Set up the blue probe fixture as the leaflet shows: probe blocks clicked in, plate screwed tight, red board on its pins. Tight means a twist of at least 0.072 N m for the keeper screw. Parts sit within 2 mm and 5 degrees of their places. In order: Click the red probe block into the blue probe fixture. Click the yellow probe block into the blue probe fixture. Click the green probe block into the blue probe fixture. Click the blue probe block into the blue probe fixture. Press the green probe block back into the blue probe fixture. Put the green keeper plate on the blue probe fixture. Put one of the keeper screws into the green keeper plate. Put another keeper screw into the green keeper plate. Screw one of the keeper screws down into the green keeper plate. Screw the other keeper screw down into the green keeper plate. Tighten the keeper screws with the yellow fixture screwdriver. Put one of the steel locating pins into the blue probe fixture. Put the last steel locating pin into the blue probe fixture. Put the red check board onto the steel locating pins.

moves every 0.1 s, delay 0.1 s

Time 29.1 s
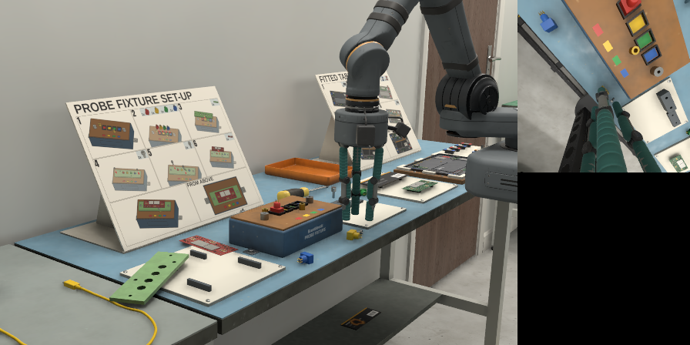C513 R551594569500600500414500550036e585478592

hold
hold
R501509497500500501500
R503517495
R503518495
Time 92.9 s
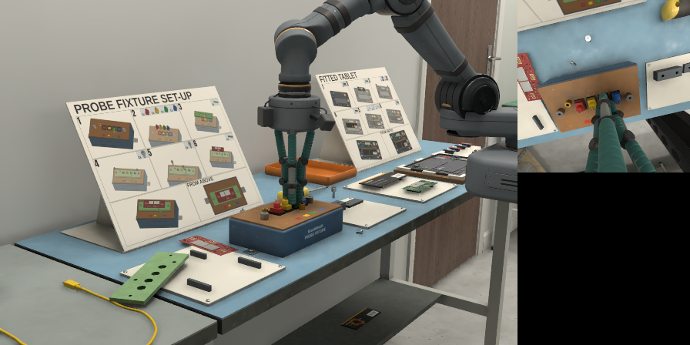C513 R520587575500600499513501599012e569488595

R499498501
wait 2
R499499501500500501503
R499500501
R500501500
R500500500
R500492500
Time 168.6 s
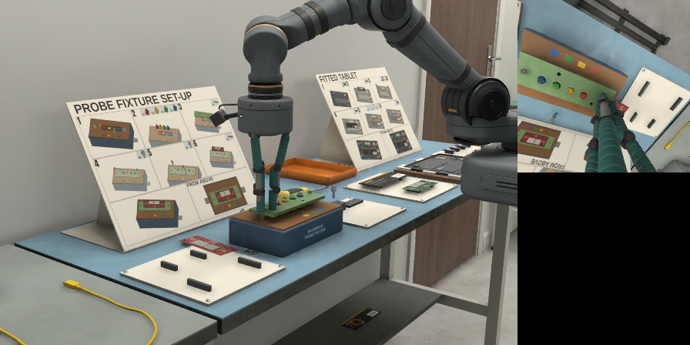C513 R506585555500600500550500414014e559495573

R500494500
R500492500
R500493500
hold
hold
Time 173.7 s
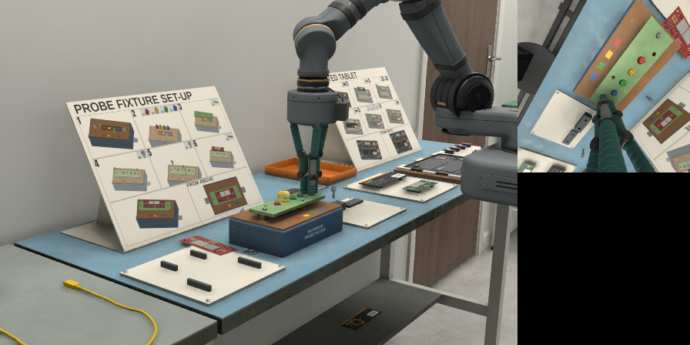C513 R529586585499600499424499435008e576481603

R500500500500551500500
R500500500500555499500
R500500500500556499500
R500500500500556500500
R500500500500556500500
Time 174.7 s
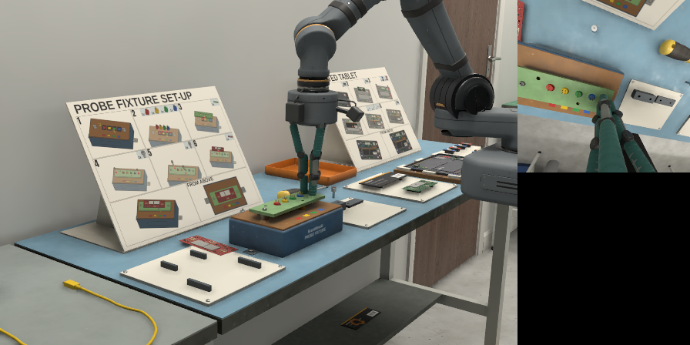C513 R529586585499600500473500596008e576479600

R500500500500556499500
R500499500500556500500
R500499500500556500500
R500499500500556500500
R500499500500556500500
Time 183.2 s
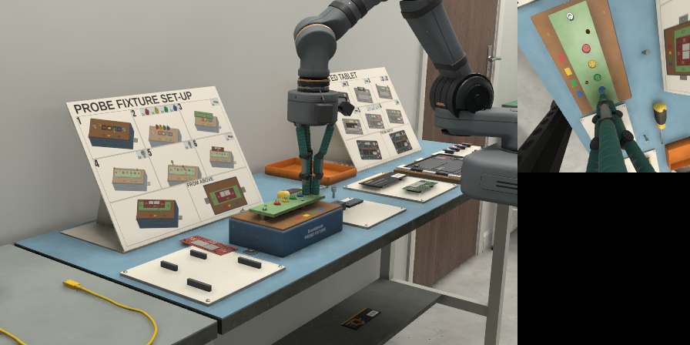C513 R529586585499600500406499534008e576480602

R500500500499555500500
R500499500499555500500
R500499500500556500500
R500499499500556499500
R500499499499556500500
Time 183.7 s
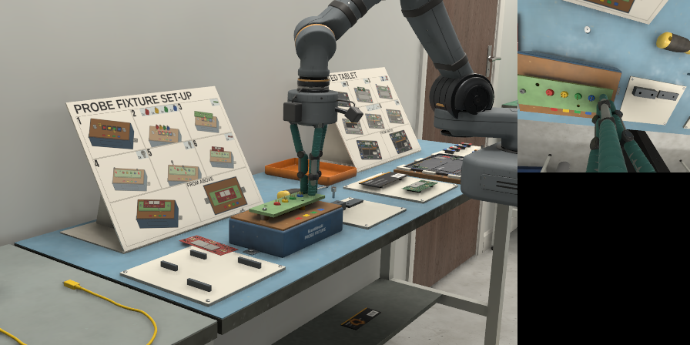C513 R529586585499600500482500598008e576479600

R500499499500556500500
R500499499500556500500
R500499500500556500500
R500499500499556500500
R500499500500555500500
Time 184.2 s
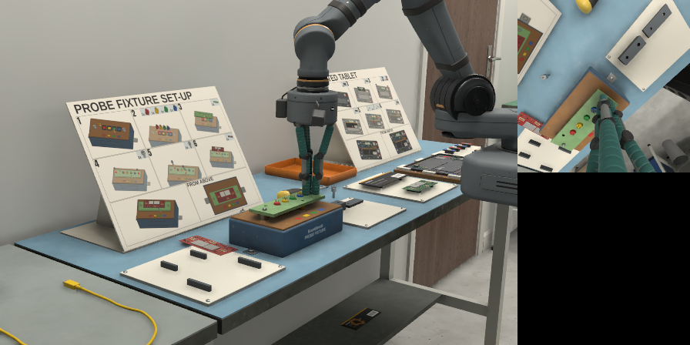C513 R529586585500600500577500564008e576478597

R500499499500555500500
R500499499500556500500
R500499499500556500500
R500499500500556500500
R500499500500556500500
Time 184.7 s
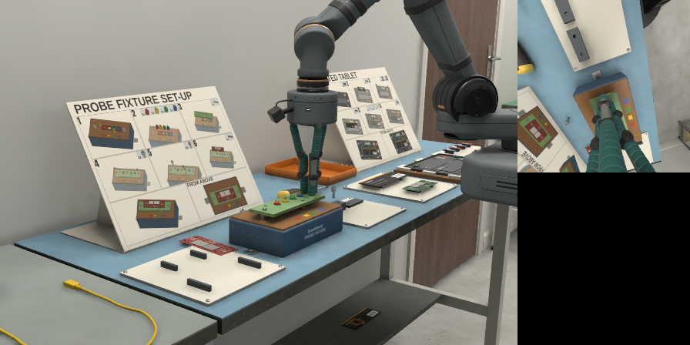C513 R529586585499600500594500466008e576478595

R500499499500555500500
R500499499500543500500
R500499499500521500500
hold
hold
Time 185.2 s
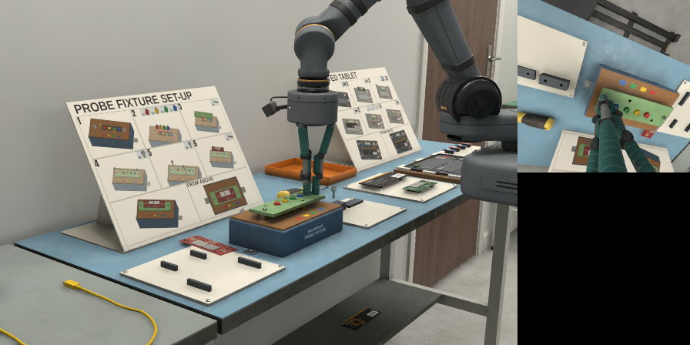C513 R529586585499600500540500408008e577477592

R500499500500500500510
R500499500500500500506
hold
R500500500
hold
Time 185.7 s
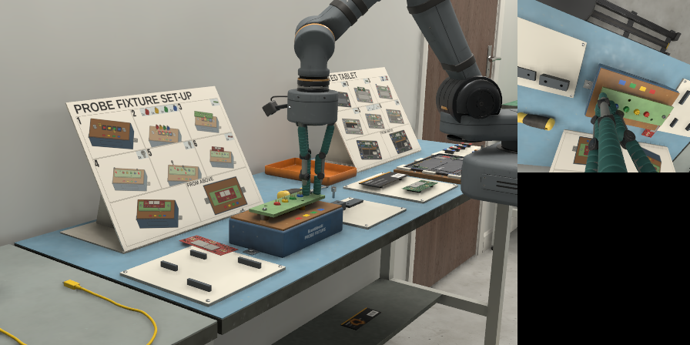C513 R529585585499600500540500408014e577477592

R500499500
R500497500500496500500
R500497500500477500500
R500499500500456500500
R500500500500446500500
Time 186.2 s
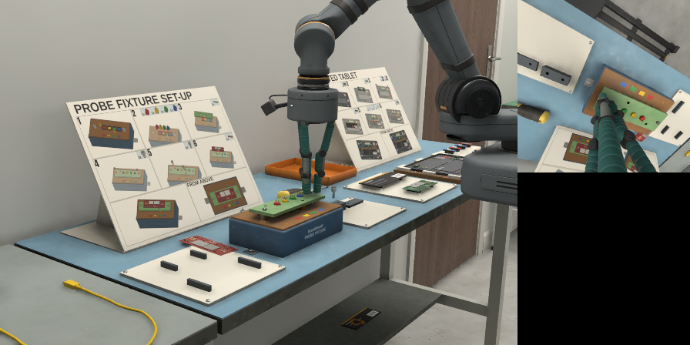C513 R529584585499600500560500420014e577477592

R500500500500444500500
R500500500500444500500
R500500500500444500500
R500500500499444500500
R500500500499444500500
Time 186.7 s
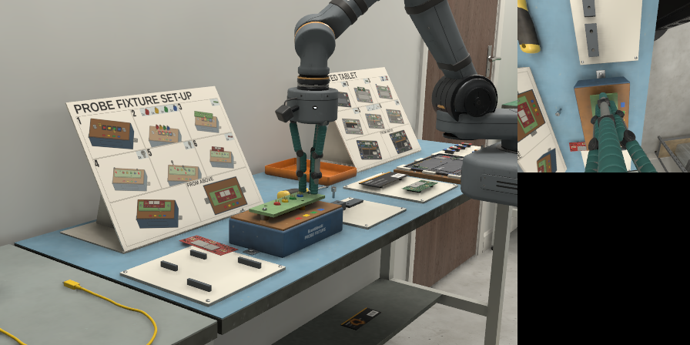C513 R529584584499600500599501512014e577478595

R500500500500444500500
R500500500500444500500
R500500500500444500500
R500500501500445500500
R500500500500445500500
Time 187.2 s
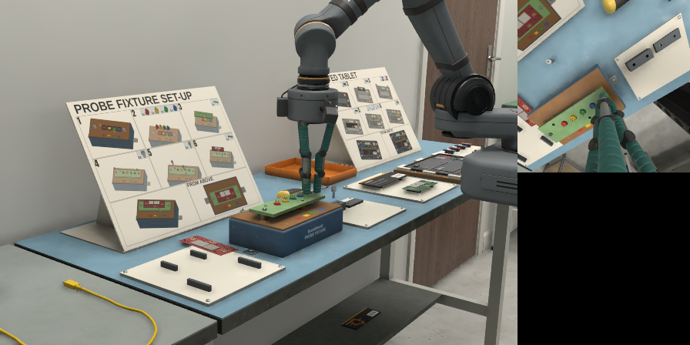C513 R529584585499600500539500592014e577478598

R500500500499444500500
R500500500500444500500
R500500500500444500500
R500500500500444500500
R500500500500444500500
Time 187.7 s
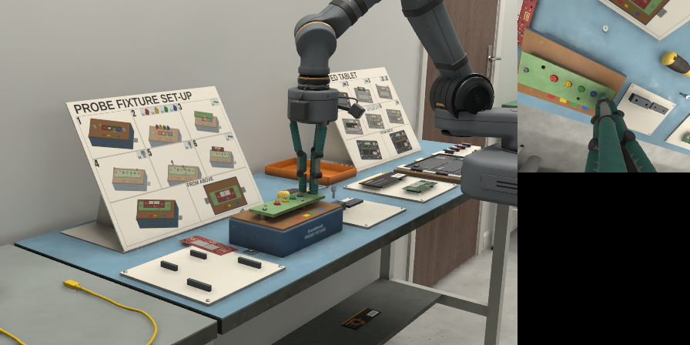C513 R529584584499600500440500580014e577479601

R500500500500444500500
R501501500500444500500
R500501500500445500500
R500500500500445500500
R500499500500444500500
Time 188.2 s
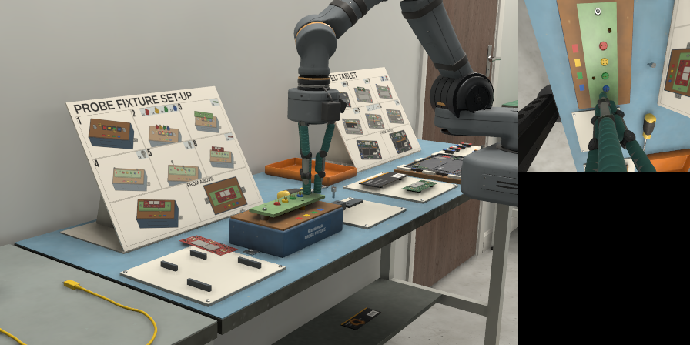C513 R529585585499600500401499489014e577480602

R500500500500444500500
R500500500500444500500
R500500500500448500500
R500502500500467500500
R500503500
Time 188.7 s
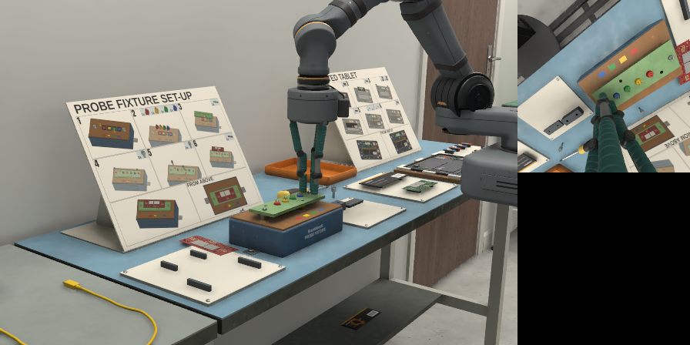C513 R529585584500600500455500411014e576481604

R500502500
R500501500500500500500
hold
hold
R500500500500500500486
hold
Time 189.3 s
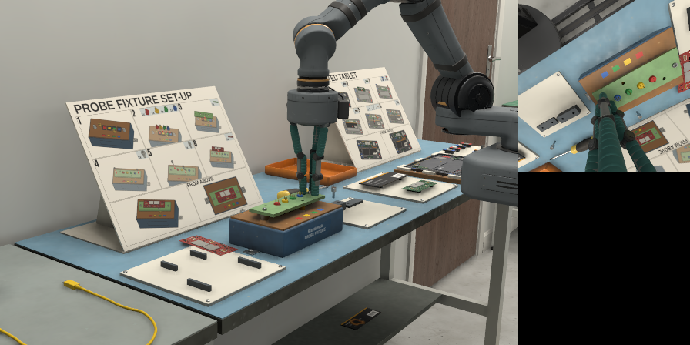C513 R529586585500600500459500409014e576481604

hold
hold
hold
hold
R501500499500504500500
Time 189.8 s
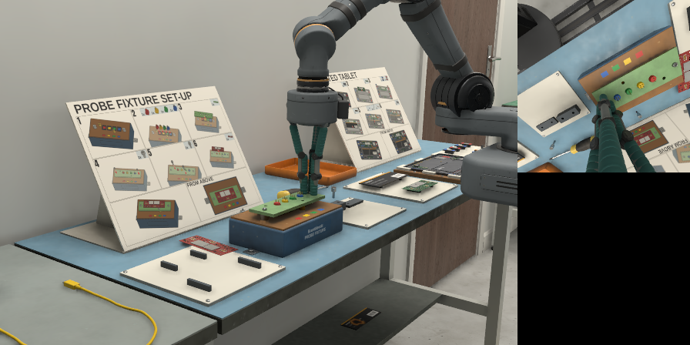C513 R529586585500600500459500409008e576481604

R501500499500524500500
R501500499500544500500
R501500500500554500500
R501499500500556499500
R500499499499557499500
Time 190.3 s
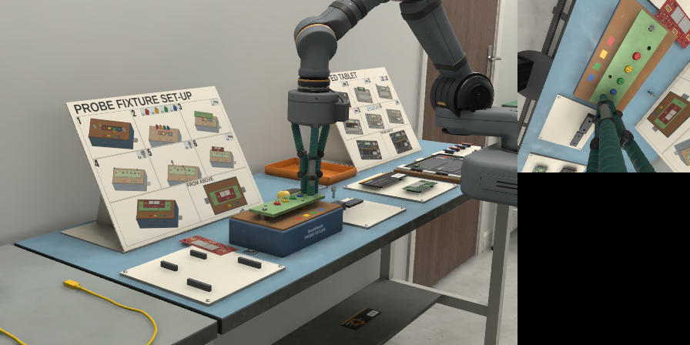C513 R529586585499600500412499452008e576481603

R500499499499557500500
R500499499500556500500
R500499500500556500500
R500499500499556500500
R500499500499556500500
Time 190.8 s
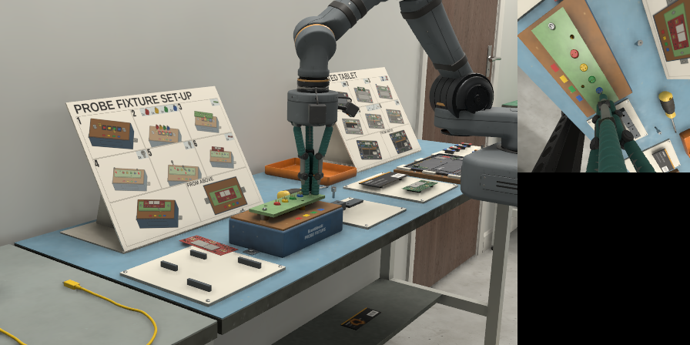C513 R529586585499600500415499553008e576480602

R500499499500556500500
R500499499500556500500
R500499499500556500500
R500499500499556500500
R500499500499556500500
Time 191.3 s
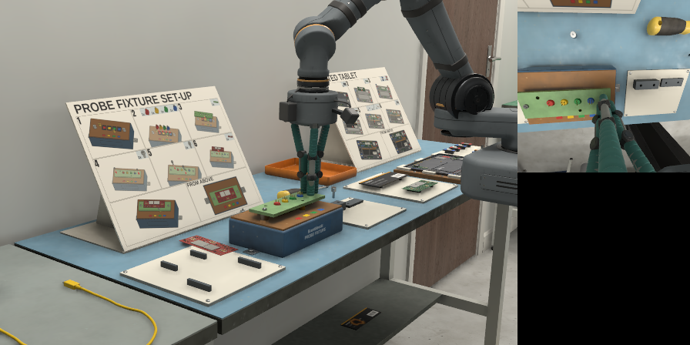C513 R529586585499600500503500600008e576479600

R500499500500556500500
R500499499500556500500
R500499499500556500500
R500499499500556500500
R500499500500556500500
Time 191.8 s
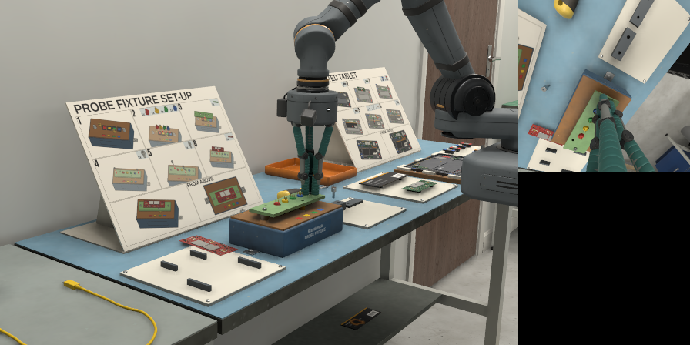C513 R529586585499600500588501547008e576478598

R500499500500556500500
R500499500500556500500
R500499499500555500500
R500499499500555500500
R500499499500556500500
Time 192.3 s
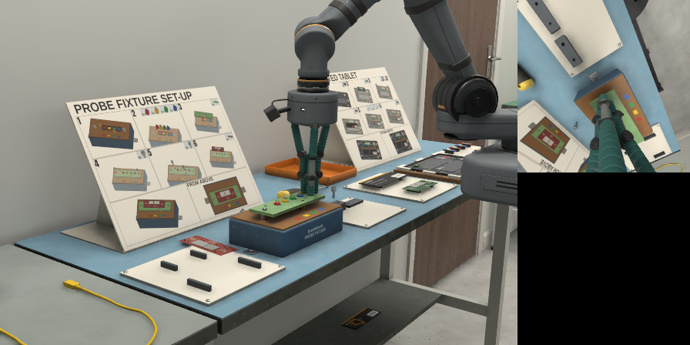C513 R529586585499600500585501447008e576478595

R500499499500553500500
R500499499500533500500
hold
hold
R500499499499500500500
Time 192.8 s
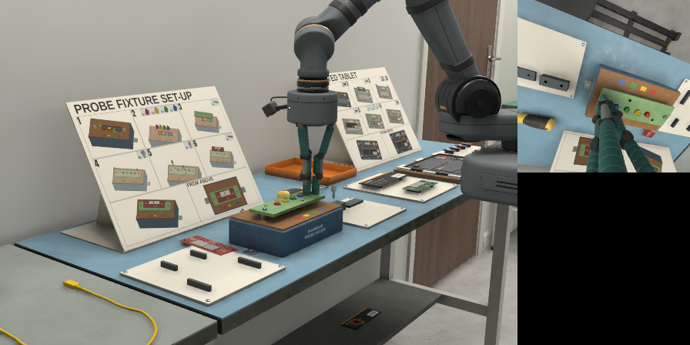C513 R529586585499600500540500408008e577478592

hold
hold
R500499499500500500510
R500499499500500500506
hold
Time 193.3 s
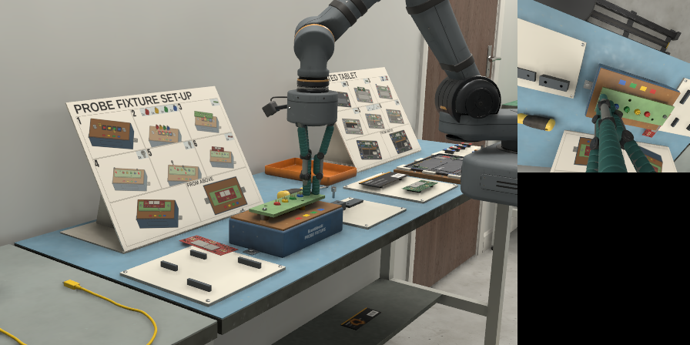C513 R529586585499600500539500408010e577478593

hold
R500500501
R500498501
R500497500500495500500
R500498500500475500500
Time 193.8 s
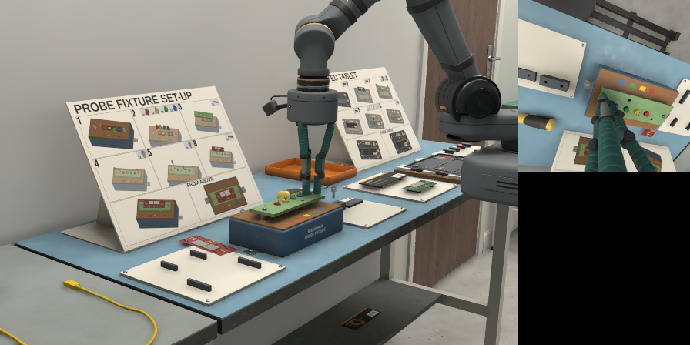C513 R529585585499600500540500408014e577477593

R500499500500453500500
R500500500500443500500
R500500500500441500500
R500500500500440500500
R500500501500440500500
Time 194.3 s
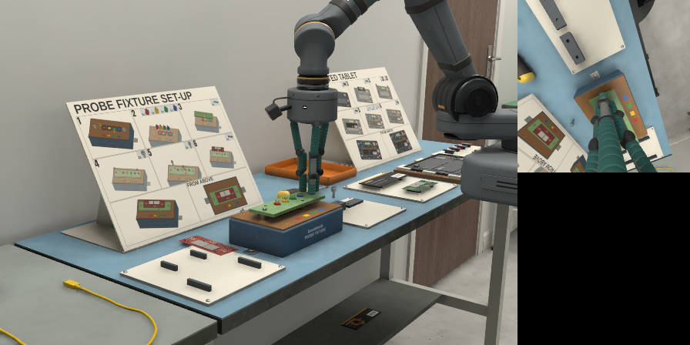C513 R529584584500600500597500475014e577477595

R500500501499441500500
R500500500499441500500
R500500500500441500500
R500500500500440500500
R500500500500440500500
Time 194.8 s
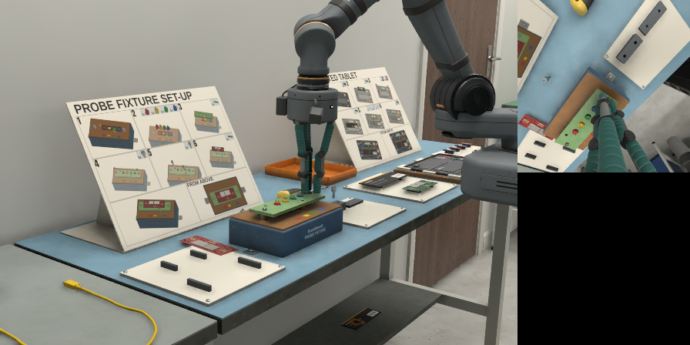C513 R529584585499600500565500576014e577478598

R500500500499441500500
R500500500499441500500
R500500500500441500500
R500500500500441500500
R500500500500440500500
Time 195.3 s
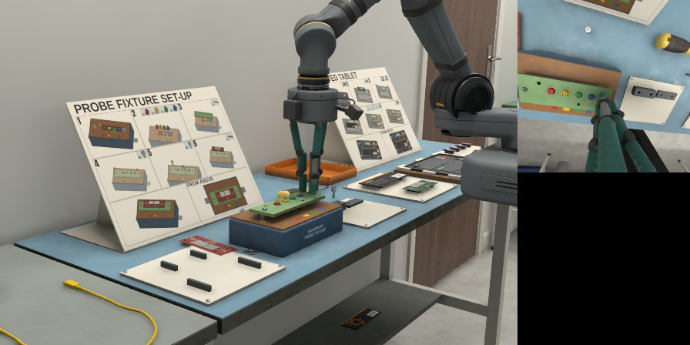C513 R529584585499600500461500592014e576479600

R500500500500440500500
R501501500500441500500
R500500500500441500500
R500500500500441500500
R500500500500440500500
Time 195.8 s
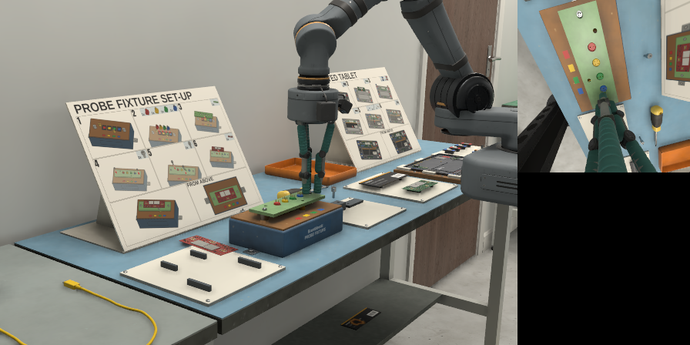C513 R529584585499600500400499506014e576480602

R500500500500440500500
R500500500500441500500
R500500500500445500500
R500502500500465500500
R500503500
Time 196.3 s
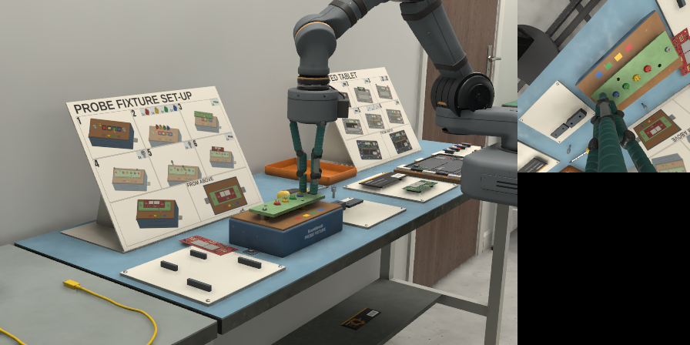C513 R529585585500600500445500416014e576481604

R500502500500498500500
hold
R500500500
hold
R500500500500501500486
hold
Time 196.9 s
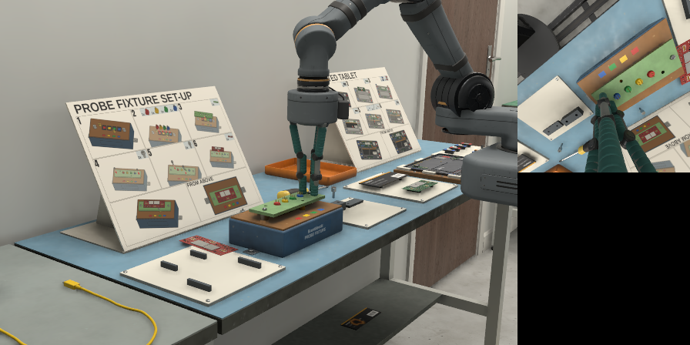C513 R529585585500600500449500414014e576481604

hold
hold
hold
hold
R501500499500504500500
